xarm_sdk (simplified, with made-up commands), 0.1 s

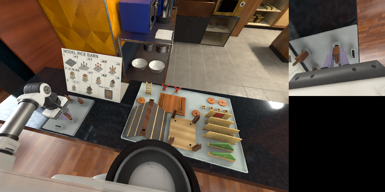R 483 486 73, 0 0 -100, -100 8 0, 17. Base. Head 8 52. Camera 244 11 650, 61 9 -79, 14 -99 0
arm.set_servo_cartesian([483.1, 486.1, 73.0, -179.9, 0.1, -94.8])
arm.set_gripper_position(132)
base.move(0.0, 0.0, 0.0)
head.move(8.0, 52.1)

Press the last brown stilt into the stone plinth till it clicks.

arm.set_servo_cartesian([483.3, 485.4, 73.4, -179.9, 0.2, -94.8])
arm.set_gripper_position(0)
base.move(-0.1, 0.2, 0.0)
